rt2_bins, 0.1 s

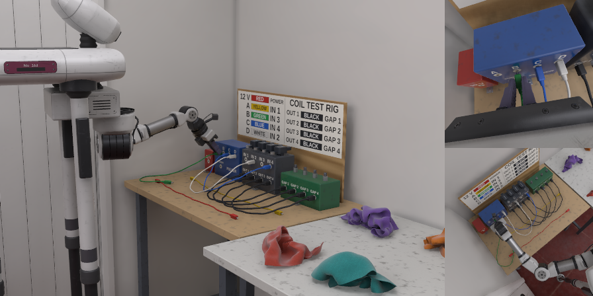R 788 473 121, 63 11 -77, 18 -98 0, 13. Base. Camera -157 -1826 617, 38 90 -19, 92 -39 0

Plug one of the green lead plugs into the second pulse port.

0 131 128 128 128 128 128 255 128 128 128
